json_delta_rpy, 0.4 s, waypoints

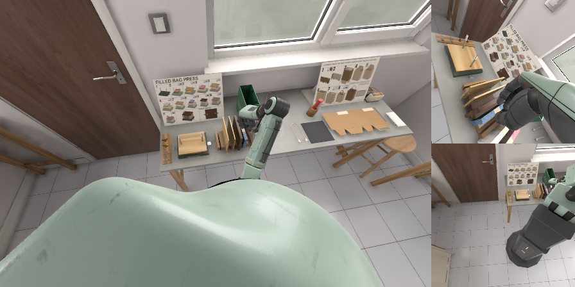R 590 185 938, 9 -9 -99, 27 96 -7, 17, tips 19 38 149, 31 74 150, 8 74 149, -14 49 80. Base. Head 34 60. Camera 86 38 1622, 42 28 -86, 56 -83 0

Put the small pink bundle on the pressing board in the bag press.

{"arm": {"position": {"x": 60.4, "y": -35.7, "z": -23.7}, "rotation": {"roll": 7.9, "pitch": 16.4, "yaw": -17.8}, "grip": 0.15, "thumb": {"thumb_x": 0.0, "thumb_y": 0.1, "thumb_z": 0.0}, "index": {"index_x": 0.0, "index_y": 0.4, "index_z": 0.0}, "middle": {"middle_x": 0.0, "middle_y": 0.1, "middle_z": 0.1}, "ring": {"ring_x": 0.0, "ring_y": 0.0, "ring_z": 0.1}}, "head": {"pan": -0.6, "tilt": 0.0}}
